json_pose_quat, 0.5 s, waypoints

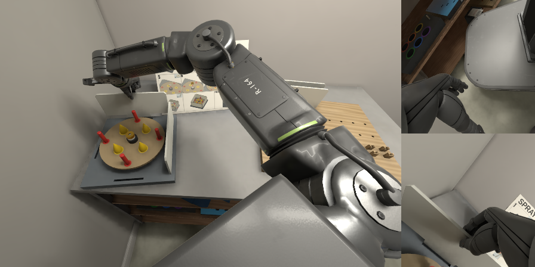R 683 -78 979, 3 -1 -100, 88 -46 3, 0, tips 13 33 104, 20 45 105, 6 45 105, -9 35 47, -18 35 43. L 110 258 432, -30 35 -89, -57 68 46, 81, tips 13 10 103, 18 -89 104, 3 -90 105, -11 -90 102, -24 -88 86. Base. Head -32 52. Camera 117 -39 1376, 52 -33 -79, -53 -85 0
{"right": {"position": [0.683, -0.078, 0.979], "rotation": [0.014, 0.856, 0.517, 0.009], "gripper": 0.000, "thumb": [0.013, 0.033, 0.104], "index": [0.020, 0.045, 0.105], "middle": [0.006, 0.045, 0.105], "ring": [-0.009, 0.035, 0.047], "little": [-0.018, 0.035, 0.043]}, "left": {"position": [0.110, 0.258, 0.432], "rotation": [0.084, 0.334, -0.912, -0.224], "gripper": 0.081, "thumb": [0.013, 0.010, 0.103], "index": [0.018, -0.089, 0.104], "middle": [0.003, -0.090, 0.105], "ring": [-0.011, -0.090, 0.102], "little": [-0.024, -0.088, 0.086]}, "base": [0.000, 0.000, 0.000], "head": [-0.562, 0.903]}

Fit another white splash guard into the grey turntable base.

{"right": {"position": [0.682, -0.083, 0.967], "rotation": [0.003, 0.858, 0.513, 0.030], "thumb": [0.019, 0.070, 0.080], "index": [0.014, 0.025, 0.094], "middle": [0.004, 0.024, 0.092], "little": [-0.018, 0.035, 0.042]}, "left": {"rotation": [0.083, 0.334, -0.912, -0.224]}}
